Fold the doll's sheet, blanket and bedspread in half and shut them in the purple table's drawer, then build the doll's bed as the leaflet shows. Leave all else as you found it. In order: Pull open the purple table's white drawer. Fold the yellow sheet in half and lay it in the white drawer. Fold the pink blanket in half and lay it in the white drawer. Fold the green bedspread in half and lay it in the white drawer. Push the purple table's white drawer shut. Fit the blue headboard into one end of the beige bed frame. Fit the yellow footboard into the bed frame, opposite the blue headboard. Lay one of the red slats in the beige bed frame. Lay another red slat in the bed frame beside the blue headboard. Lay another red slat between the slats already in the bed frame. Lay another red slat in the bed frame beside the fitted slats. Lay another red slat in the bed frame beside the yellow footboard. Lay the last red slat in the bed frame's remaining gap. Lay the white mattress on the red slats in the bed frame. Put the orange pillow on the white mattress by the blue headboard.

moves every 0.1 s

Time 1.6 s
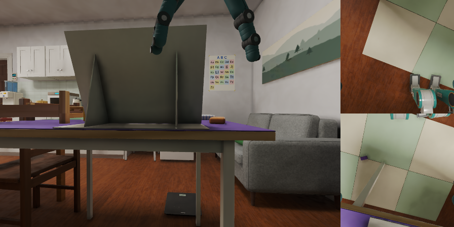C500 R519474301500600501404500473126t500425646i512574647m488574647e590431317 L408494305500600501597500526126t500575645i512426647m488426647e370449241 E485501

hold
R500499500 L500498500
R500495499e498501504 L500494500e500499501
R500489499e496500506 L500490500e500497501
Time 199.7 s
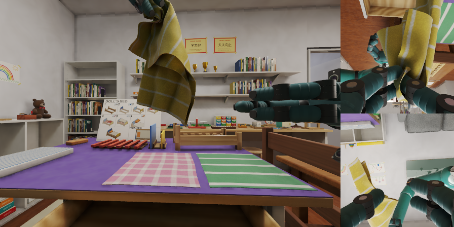C500 R532494299400501504496500400029t500476645i512523646m488523646e640499241 L496450312569572497504500600000t500507646i512498647m488498647e394437283 E503500

R501507504500500496500e499500504 L498503500501500510500
R500508506499500494500e500497506 L498504500501500512500
R500509506499500493500e499497507 L498504500500500514500
R500509506500500494500e499497507 L497504501500500514500
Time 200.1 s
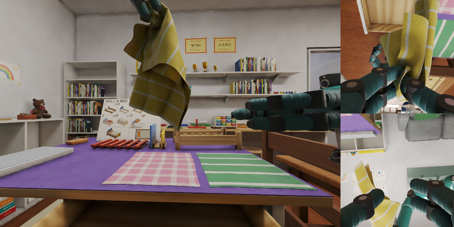C500 R532497301400509504496500400030t500476645i512523646m488523646e640498243 L495452312556583498504500600000t500507646i512498647m488498647e399433286 E503500

R500510506500500494500e499497507 L497504500501500514500
R500510506500500494500e499497507 L498504500501500513500
R501509506500500493500e498497507 L498504500501500513500
R501509506499500493500e498498507 L498505500501499513500
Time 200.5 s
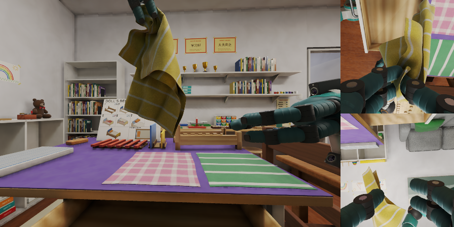C500 R532501303402518504496500400030t500476645i512523646m488523646e639497246 L494454312538592499504500600000t500507646i512498647m488498647e406428288 E503500

R500509507499500494500e498499507 L498505500500499514500
R500509506500500494500e497500508 L498505500500500514500
R500509506500500494500e498499507 L498504500501500513500
R500509506500500494500e498499508 L497504500501500513500
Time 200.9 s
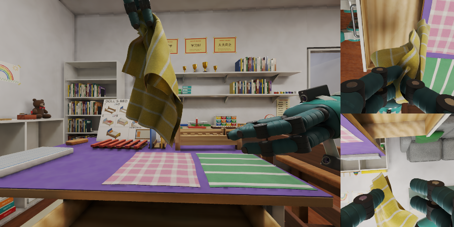C500 R532506306404527503496500400030t500476645i512523646m488523646e638497249 L492456312519598499504500600000t500507646i512498647m488498647e414424290 E503500

R500509506500500493500e498499508 L497504500501500514500
R500510506499500493500e498497508 L498505500501500514500
R500509506499500494500 L499505500501500513500
R500509506500500494500 L498505500500500512500
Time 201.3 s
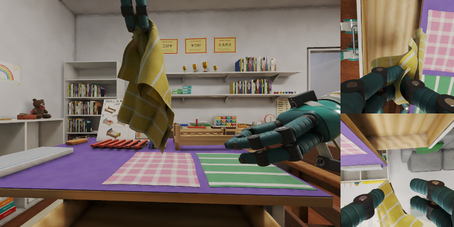C500 R532510309407536503497500400030t500476645i512523646m488523646e637496252 L491458312500600501504499600000t500507646i512498647m488498647e422421292 E503500

R500508506500500494500 L498505500500500512500
R500505504500500496500 L499503500500500509500
R500503502500500498500 L499502500500500506500
R500502501
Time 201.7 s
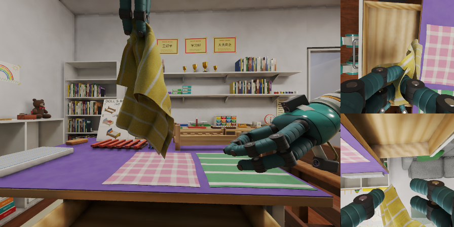C500 R532512311409541503497500400030t500476645i512523646m488523646e636495254 L490460312486599500504500600000t500507646i512498647m488498647e427419293 E503500

R500501500500500499500
hold
hold
hold
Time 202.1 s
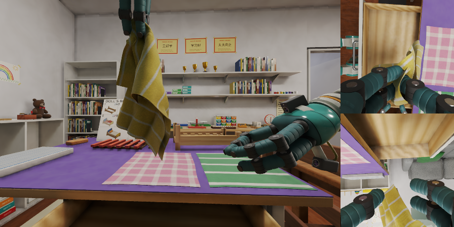C500 R532513311409542503497500400030t500476645i512523646m488523646e636495255 L490460312486599500504500600000t500507646i512498647m488498647e428419293 E503500

hold
hold
hold
hold
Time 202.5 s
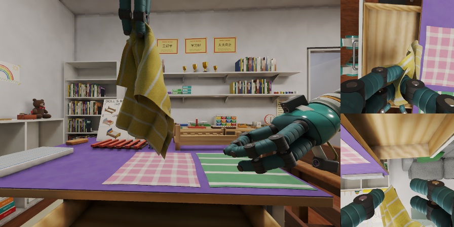C500 R532513311409542503497500400030t500476645i512523646m488523646e636495255 L490460312486599501504500600000t500507646i512498647m488498647e428419293 E503500

hold
hold
hold
L500500500500501500500
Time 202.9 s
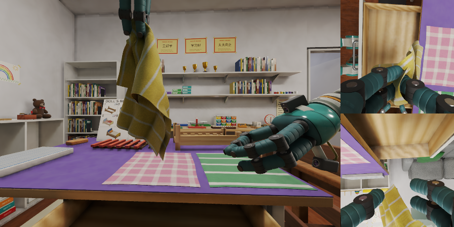C500 R532513311409542503497500400030t500476645i512523646m488523646e636495255 L490460312486599501504500600000t500507646i512498647m488498647e428419293 E503500

hold
L500500500500503500500
L500500500500504500500
L500501500500505499500
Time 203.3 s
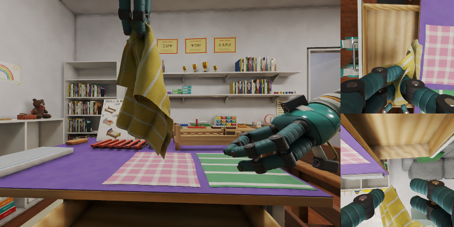C500 R532513311409542503497500400030t500476645i512523646m488523646e636495255 L490460312486599501508500600000t500507646i512498647m488498647e427420293 E503500

L500501499499507499500
L500501499499509499500
L500500499499510499500
L500500499499511499500
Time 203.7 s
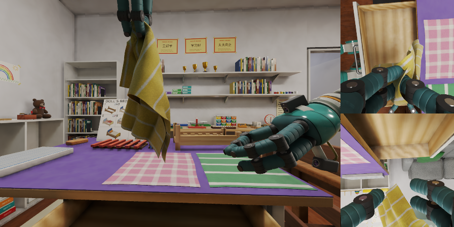C500 R532513311409542503497500400030t500476645i512523646m488523646e636495255 L490460312488599502520501598000t500507646i512498647m488498647e426421293 E503500

L500501499499513499500
L500501499499514499500
L499501499499515499500e496502500
L499501499499515499500
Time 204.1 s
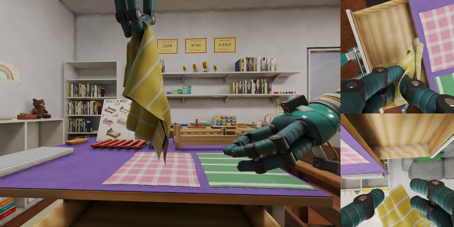C500 R532513311409542503497500400030t500476645i512523646m488523646e636495255 L490460312489599502536502593000t500507646i512499647m488498647e425422294 E503500

L500501499499515498500
L500501499499516498500
L500501499499516499500
L500501499498516499500
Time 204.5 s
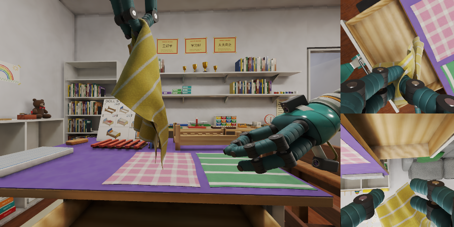C500 R532513311409542503497500400030t500476645i512523646m488523646e637495255 L489461311493600503559502581000t500507646i512499647m488498647e423424295 E503500

L500501499498516498500
L499501499499515498500
L499501499499515499500e497502500
L500501499499516499500e497497497
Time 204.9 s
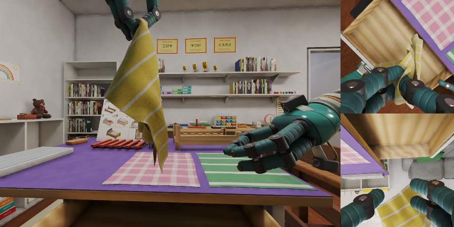C500 R532513311409542503496500400030t500476645i512523646m488523646e637495255 L489461311495600502576502565000t500506646i512499647m488498647e422426295 E503500

L500501499499516498500e496496496
L500501499499516498500
L500501499498515499500
L500501500498515499500
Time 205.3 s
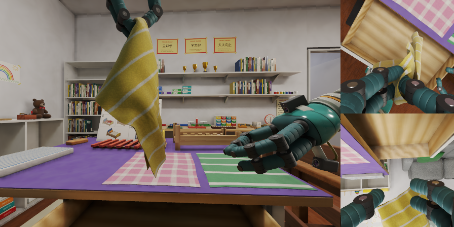C500 R532513311409542503497500400030t500476645i512523646m488523646e637495255 L489462310498600501589501545000t500506646i512499647m488498647e421426295 E503500

L500501499499516498500
L499501499499516498500
L499501499499516499500
L500500500499515499500e499501500
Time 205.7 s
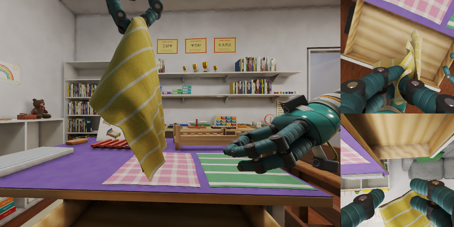C500 R532513311409542503497500400030t500476645i512523646m488523646e637495255 L489462310500600500597500523000t500506645i512499647m488498647e420428296 E503500

L501500500500515500500t500473483e499496497
L500500500500516500500e499494496
L500500500500516500500
L500500500500516500500
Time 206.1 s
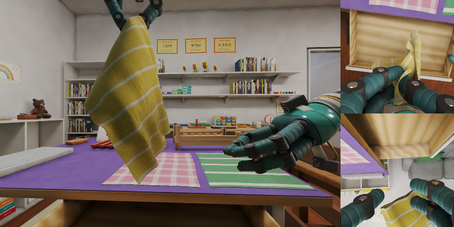C500 R532513311409542503497500400030t500476645i512523646m488523646e636495255 L489462310500600500600500500000t500506645i512499647m488498647e419427295 E503500

L500500500500516500500
L500500500500516500500
L500500500500516500500e500501500
L500500500500516500500e499496497
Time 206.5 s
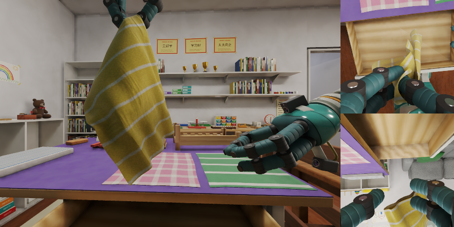C500 R532513311409542503496500400030t500476645i512523646m488523646e637495255 L489462310500600500597500476000t500506645i512499647m488498647e420428296 E503500

L500500500500515500500e499494496
L500499500500515500500
L500500500500516500500
L500500500500516500500
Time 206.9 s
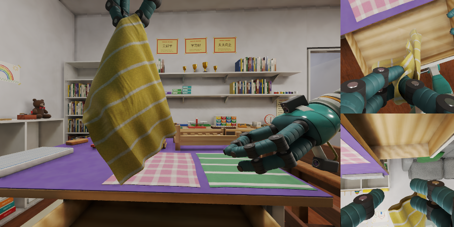C500 R532513311409542503497500400030t500476645i512523646m488523646e636495255 L489462310500600500590500457000t500506645i512499647m488498647e420428296 E503500

L500500500500516500500e500502501
L500500500500516500500e499497498
L500500500500515500500e499494496
L500500500500514500500
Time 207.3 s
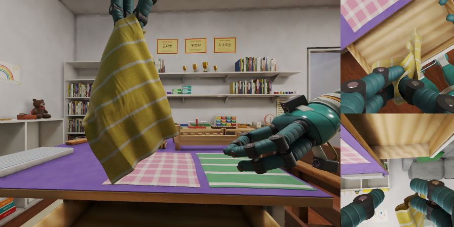C500 R532513311409542503497500400030t500476645i512523646m488523646e636495255 L489462310500600500576500435000t500506645i512499647m488498647e420427295 E503500

L500500500499513500500
L500500500499512500500
L500500500500511500500
L500500500500509500500
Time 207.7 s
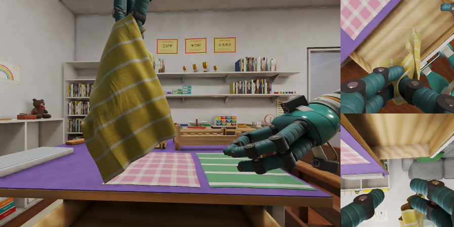C500 R532513311409542503497500400030t500476645i512523646m488523646e636495255 L489462310500600499563500422000t500506645i512499647m488498647e420428296 E503500

L500500500500507500500
L500500500500506500500
L500500500500505500500
L500500500500504500500
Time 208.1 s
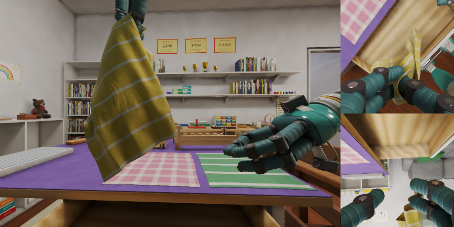C500 R532513311409542503497500400030t500476645i512523646m488523646e636495255 L489462310500600499556500417000t500506645i512499647m488498647e420429296 E503500

hold
hold
hold
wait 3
R499498500t500492500i500508500m500508500
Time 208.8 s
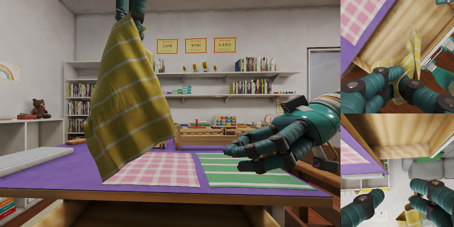C500 R532513311409542503496500400030t500476645i512523646m488523646e636495255 L489462310500600499554500416000t500506645i512499647m488498647e420429297 E503500

R497496499
R493494498
R491491497
R488488496
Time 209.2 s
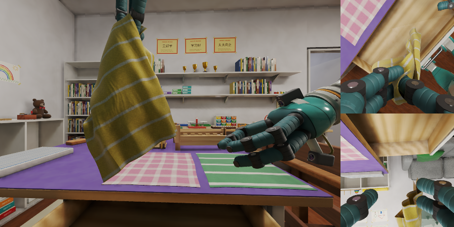C500 R529509310409542503496500400045t500468645i512530646m488530646e636494256 L489462310500600499554500416000t500506645i512499647m488498647e420429296 E503500

R486486496
R485485496
R486485496e498491510
R486485495e497490510 Le499497497
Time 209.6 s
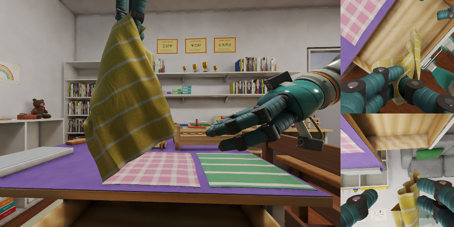C500 R523503308410543503496500400045t500468645i512531646m488531646e635491260 L489462310500600499554500416000t500506645i512499647m488498647e420429297 E503500

R485485496e497491511
R485485495e496493511
R485485496
R485487496
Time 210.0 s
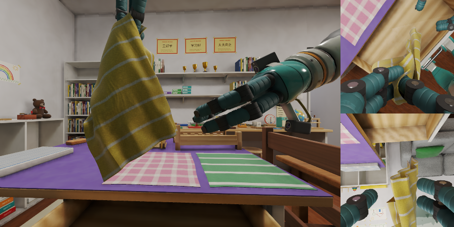C500 R517497306410543503496500400045t500468645i512531646m488531646e633488265 L489462310500600499554500416000t500506645i512499647m488498647e420428296 E503500

R484489496
R484494497
R483499499
R482504500
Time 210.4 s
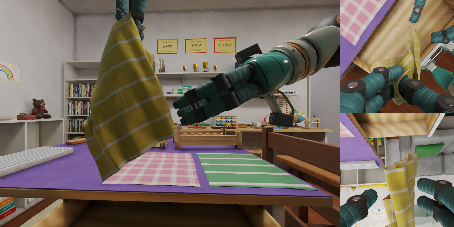C500 R510495305410543503496500400045t500468645i512531646m488531646e629487271 L489462310500600499554500416000t500506645i512499647m488498647e420428296 E503500

R481507501
R483508500
R486507500
R491504500e495500506
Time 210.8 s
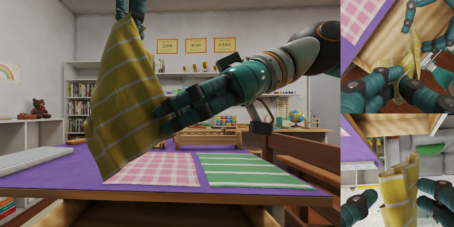C500 R503498305409542503496500400045t500468645i512531646m488531646e624490277 L489462310500600499554500416000t500506645i512499647m488498647e420428296 E503500

R495503501e497497504
Re499499501
R499500500
hold
hold
